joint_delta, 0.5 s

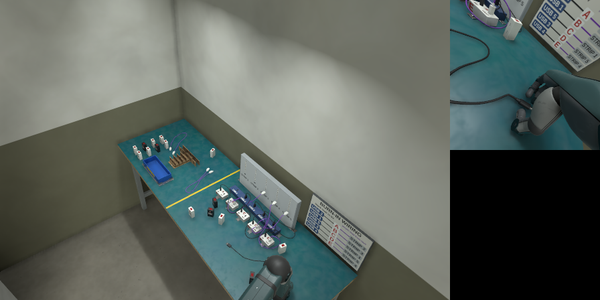R joints 69 76 94 -28 9, 278 -504 -4, 9 2 -100, 25 -97 0, 18, tips 17 23 106, 17 70 107, 6 43 74. Torso joints 819. Base. Camera -236 158 1617, 66 -39 -65, -50 -87 1

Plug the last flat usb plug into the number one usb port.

R500469526505500501t499500500i501500501m500500499 B500500500
